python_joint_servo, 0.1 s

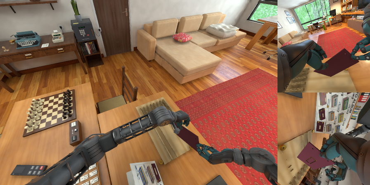R joints 66 65 -92 89 -29 60 -1, 507 -228 187, 55 69 -48, -82 56 -13, 0, tips 18 41 124, 23 54 126, 9 53 125, -10 42 56. L joints 41 8 -49 87 36 -56 24, 574 -122 222, -1 -37 -93, -84 51 -19, 20, tips 15 -29 125, 24 -64 126, 6 -65 125, -10 -41 66. Torso joints 455. Base. Camera 233 28 817, 62 24 -75, 36 -93 0
right.servo_j([1.144, 1.129, -1.611, 1.549, -0.513, 1.040, -0.025])
right.gripper.move(0.000)
right.move_thumb(0.018, 0.041, 0.124)
right.move_index(0.023, 0.054, 0.126)
right.move_middle(0.009, 0.053, 0.125)
right.move_ring(-0.010, 0.042, 0.056)
left.servo_j([0.710, 0.136, -0.856, 1.511, 0.627, -0.984, 0.417])
left.gripper.move(0.020)
left.move_thumb(0.015, -0.029, 0.125)
left.move_index(0.024, -0.064, 0.126)
left.move_middle(0.006, -0.065, 0.125)
left.move_ring(-0.010, -0.041, 0.066)
torso.move(0.455)
base.move(0.000, 0.000, 0.000)

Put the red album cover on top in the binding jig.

right.servo_j([1.144, 1.130, -1.610, 1.550, -0.511, 1.040, -0.026])
right.move_thumb(0.017, 0.068, 0.111)
right.move_index(0.020, 0.040, 0.119)
right.move_middle(0.005, 0.040, 0.118)
right.move_ring(-0.010, 0.043, 0.055)
left.servo_j([0.734, 0.157, -0.839, 1.538, 0.663, -1.027, 0.406])
